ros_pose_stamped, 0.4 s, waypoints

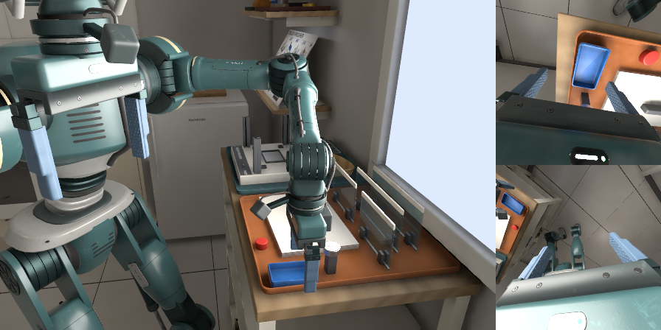R 356 -217 342, 0 0 -100, 0 -100 0, 110. L 493 71 56, 0 0 -100, -56 83 0, 110. Base. Camera 683 -456 501, -46 79 -40, 87 49 -2
right_pose: {position: {x: 0.3557, y: -0.2170, z: 0.3416}, orientation: {x: -1.000, y: 0.000, z: 0.000, w: 0.000}}
right_gripper: {position: 0.1100}
left_pose: {position: {x: 0.4930, y: 0.0712, z: 0.0557}, orientation: {x: -0.295, y: 0.955, z: 0.002, w: 0.000}}
left_gripper: {position: 0.1100}
base: {forward: 0.0000, left: 0.0000, turn_left: 0.000}

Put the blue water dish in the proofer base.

right_pose: {position: {x: 0.3556, y: -0.2170, z: 0.3416}, orientation: {x: -1.000, y: 0.000, z: 0.000, w: 0.000}}
left_pose: {position: {x: 0.4935, y: 0.0711, z: 0.0553}, orientation: {x: -0.292, y: 0.956, z: 0.001, w: 0.001}}
base: {forward: -0.0004, left: -0.0007, turn_left: 0.000}
